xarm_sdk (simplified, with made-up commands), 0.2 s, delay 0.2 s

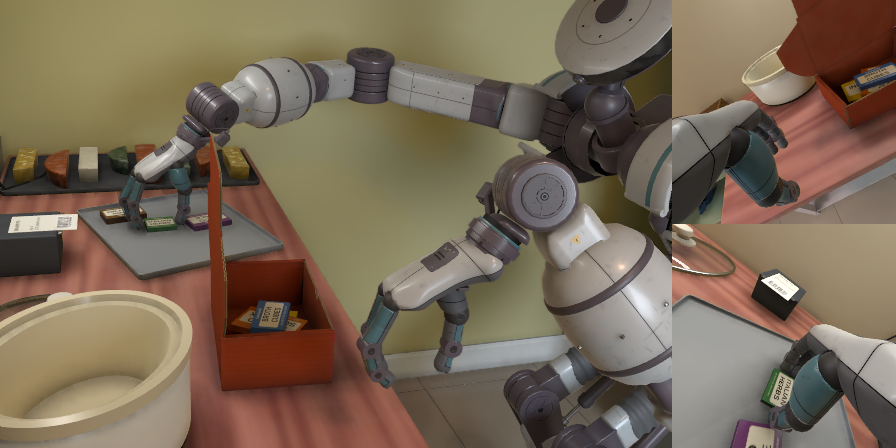R 959 -320 24, 1 0 -100, 100 8 1, 63, tips 21 16 153, 30 99 155, 6 100 155. L 712 438 120, 0 0 -100, -100 0 0, 58, tips 21 -19 153, 30 -97 154, 6 -97 155. Base. Camera 1052 1159 613, -28 -88 -37, -96 28 5
right.set_servo_cartesian([959.0, -319.6, 24.3, 179.6, -0.2, 94.6])
right.set_gripper_position(447)
right.move_thumb(20.8, 16.4, 153.3)
right.move_index(30.0, 99.2, 154.7)
right.move_middle(5.5, 99.6, 154.8)
left.set_servo_cartesian([712.0, 438.3, 119.8, 180.0, 0.0, -90.0])
left.set_gripper_position(413)
left.move_thumb(21.3, -19.1, 153.2)
left.move_index(29.7, -97.2, 154.3)
left.move_middle(6.0, -97.3, 154.9)
base.move(0.0, 0.0, 0.0)

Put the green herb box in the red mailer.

right.set_servo_cartesian([959.0, -320.2, 20.8, 179.4, -0.2, 94.6])
right.set_gripper_position(293)
right.move_thumb(21.4, 24.3, 153.5)
right.move_index(30.0, 90.4, 154.0)
right.move_middle(5.5, 92.6, 154.4)
left.set_servo_cartesian([712.5, 438.2, 119.6, 180.0, 0.0, -90.0])
left.move_thumb(21.1, -19.2, 153.1)
left.move_index(29.6, -97.2, 154.3)
left.move_middle(6.0, -96.5, 154.3)
